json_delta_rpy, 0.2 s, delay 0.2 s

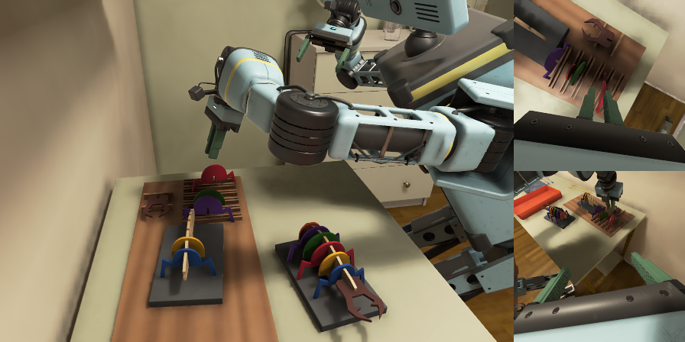R 382 -186 268, 32 73 -60, 94 -31 13, 110. L 610 156 124, 27 19 -94, 57 -82 0, 16. Base. Camera 369 927 519, 15 -86 -49, -98 -17 1

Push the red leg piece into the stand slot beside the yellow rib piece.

{"left": {"position": {"x": -0.4, "y": -1.7, "z": -0.5}}}
